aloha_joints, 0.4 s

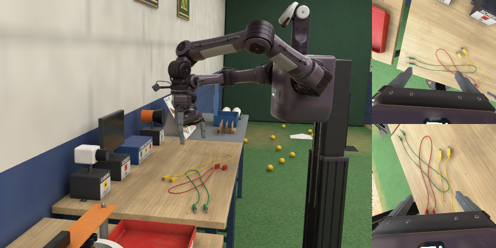R joints 77 55 -82 99 -71 17 87, 472 -153 154, -7 49 -87, 72 -57 -39, 110. L joints 123 21 -127 79 -73 35 142, 567 162 275, 0 0 -100, 0 -100 0, 110. Torso joints 753. Base. Camera 705 1667 558, -11 -98 -18, -99 11 2
[2.151, 0.371, -2.211, 1.374, -1.282, 0.603, 2.486, 1.00, 1.347, 0.952, -1.425, 1.727, -1.246, 0.288, 1.527, 1.00, 0.753, 0.000, 0.000, 0.000]

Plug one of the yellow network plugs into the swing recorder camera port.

[2.155, 0.370, -2.206, 1.381, -1.285, 0.601, 2.494, 1.00, 1.346, 0.962, -1.424, 1.734, -1.245, 0.290, 1.524, 1.00, 0.753, 0.074, 0.079, -0.094]
